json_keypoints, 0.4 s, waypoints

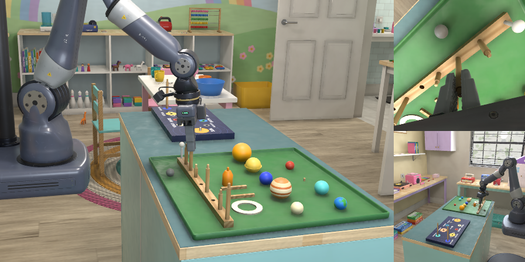R 439 -149 92, 10 -4 -99, 37 93 0, 9. Base. Camera 104 -1400 523, 26 92 -29, 97 -26 3
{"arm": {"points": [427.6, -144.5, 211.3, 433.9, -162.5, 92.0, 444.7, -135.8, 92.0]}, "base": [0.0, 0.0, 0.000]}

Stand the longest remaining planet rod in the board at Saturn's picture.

{"arm": {"points": [428.1, -138.4, 265.8, 436.1, -152.2, 146.5, 443.6, -133.7, 146.5]}, "base": [0.0, 0.1, 0.000]}
